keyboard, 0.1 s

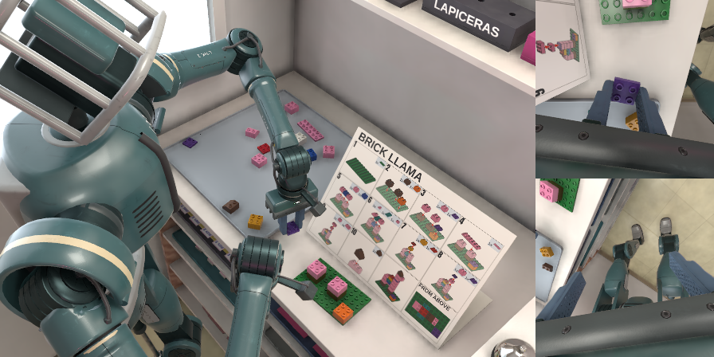R -29 905 585, -6 96 26, -8 26 -96, 110. L 47 1036 873, 0 100 1, -90 0 -44, 30. Base. Camera 1120, -1 71 71, 100 1 0

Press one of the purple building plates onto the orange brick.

L> d11 r1 s20 q2 x30
